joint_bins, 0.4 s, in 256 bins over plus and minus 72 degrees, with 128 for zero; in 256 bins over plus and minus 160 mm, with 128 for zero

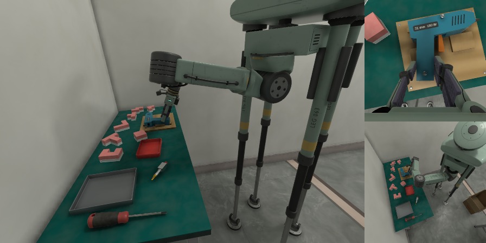R joints 26 104 98 117 105 80 -101, 351 -504 54, 29 -28 -91, -70 -72 0, 40. Torso joints 604. Base. Camera 828 260 414, -57 -72 -41, -76 65 -7

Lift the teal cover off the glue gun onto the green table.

127 130 124 128 124 130 130 69 128 128 128 128
